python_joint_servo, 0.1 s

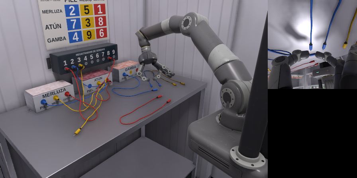R joints 20 53 23 58 -54 122 78, 638 -72 39, -45 13 -88, -48 -87 12, 16, tips 0 -21 158, 30 123 159, 0 19 160, -30 125 157. Torso joints 681. Base. Camera -266 682 475, 76 -52 -39, -58 -82 -2
arm.servo_j([0.348, 0.929, 0.401, 1.013, -0.938, 2.137, 1.363])
arm.gripper.move(0.016)
arm.move_thumb(0.000, -0.021, 0.158)
arm.move_index(0.030, 0.123, 0.159)
arm.move_middle(0.000, 0.019, 0.160)
arm.move_ring(-0.030, 0.125, 0.157)
torso.move(0.681)
base.move(0.000, 0.000, 0.000)

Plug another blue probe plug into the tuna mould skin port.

arm.servo_j([0.355, 0.947, 0.412, 1.038, -0.919, 2.078, 1.399])
arm.move_index(0.030, 0.125, 0.157)
arm.move_ring(-0.030, 0.125, 0.156)
